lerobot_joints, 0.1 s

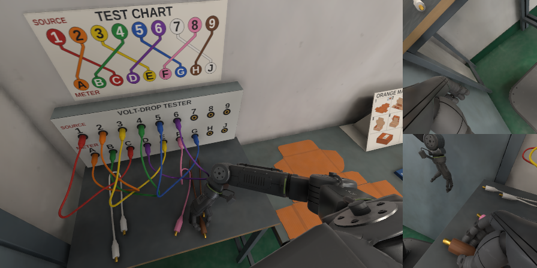R joints 21 42 -55 89 92 -64 -50, 320 -135 876, -46 9 -88, 19 98 0, 16, tips 13 26 104, 20 54 105, 5 54 105, -8 34 53, -18 33 48. L joints -52 5 0 114 0 -46 0, 123 222 793, -34 7 -94, -94 4 34, 81, tips 13 10 103, 18 -89 104, 3 -90 105, -11 -90 102, -24 -88 86. Torso joints 904. Base. Head -26 47. Camera 123 -36 1574, 61 -30 -73, -43 -90 0
{"right_j1.pos": 20.7, "right_j2.pos": 42.4, "right_j3.pos": -55.2, "right_j4.pos": 88.7, "right_j5.pos": 92.2, "right_j6.pos": -64.0, "right_j7.pos": -50.4, "right_grip.pos": 19, "right_thumb_x.pos": 12.6, "right_thumb_y.pos": 25.8, "right_thumb_z.pos": 104.0, "right_index_x.pos": 19.9, "right_index_y.pos": 53.9, "right_index_z.pos": 105.0, "right_middle_x.pos": 5.0, "right_middle_y.pos": 54.1, "right_middle_z.pos": 105.0, "right_ring_x.pos": -8.4, "right_ring_y.pos": 33.6, "right_ring_z.pos": 53.5, "right_little_x.pos": -17.8, "right_little_y.pos": 32.8, "right_little_z.pos": 48.4, "left_j1.pos": -51.9, "left_j2.pos": 4.8, "left_j3.pos": -0.1, "left_j4.pos": 114.5, "left_j5.pos": 0.1, "left_j6.pos": -45.6, "left_j7.pos": 0.3, "left_grip.pos": 100, "left_thumb_x.pos": 12.8, "left_thumb_y.pos": 10.4, "left_thumb_z.pos": 103.3, "left_index_x.pos": 17.7, "left_index_y.pos": -89.2, "left_index_z.pos": 104.2, "left_middle_x.pos": 3.4, "left_middle_y.pos": -89.6, "left_middle_z.pos": 105.3, "left_ring_x.pos": -10.5, "left_ring_y.pos": -90.1, "left_ring_z.pos": 102.1, "left_little_x.pos": -23.7, "left_little_y.pos": -88.0, "left_little_z.pos": 85.7, "t1.pos": 903.8, "forward.pos": 0.0, "left.pos": 0.0, "turn_left.pos": 0.0, "pan.pos": -25.7, "tilt.pos": 47.0}

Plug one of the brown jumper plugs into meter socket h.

{"right_j1.pos": 20.9, "right_j2.pos": 42.5, "right_j3.pos": -55.1, "right_j4.pos": 89.0, "right_j5.pos": 92.2, "right_j6.pos": -64.2, "right_j7.pos": -50.0, "right_grip.pos": 1, "right_thumb_x.pos": 13.6, "right_thumb_y.pos": 33.4, "right_thumb_z.pos": 102.0, "right_index_x.pos": 19.3, "right_index_y.pos": 50.0, "right_index_z.pos": 104.1, "right_middle_x.pos": 4.7, "right_middle_y.pos": 49.4, "right_middle_z.pos": 103.5, "right_ring_x.pos": -8.4, "right_ring_y.pos": 33.6, "right_ring_z.pos": 51.5, "right_little_x.pos": -16.8, "right_little_y.pos": 32.8, "right_little_z.pos": 46.7, "left_j1.pos": -51.9, "left_j2.pos": 4.8, "left_j3.pos": -0.1, "left_j4.pos": 114.5, "left_j5.pos": 0.1, "left_j6.pos": -45.6, "left_j7.pos": 0.3, "left_grip.pos": 100, "left_thumb_x.pos": 12.8, "left_thumb_y.pos": 10.4, "left_thumb_z.pos": 103.3, "left_index_x.pos": 17.8, "left_index_y.pos": -89.2, "left_index_z.pos": 104.2, "left_middle_x.pos": 3.4, "left_middle_y.pos": -89.6, "left_middle_z.pos": 105.3, "left_ring_x.pos": -10.6, "left_ring_y.pos": -90.1, "left_ring_z.pos": 102.1, "left_little_x.pos": -23.7, "left_little_y.pos": -88.0, "left_little_z.pos": 85.7, "t1.pos": 903.8, "forward.pos": -0.1, "left.pos": 0.0, "turn_left.pos": 0.0, "pan.pos": -25.7, "tilt.pos": 47.0}
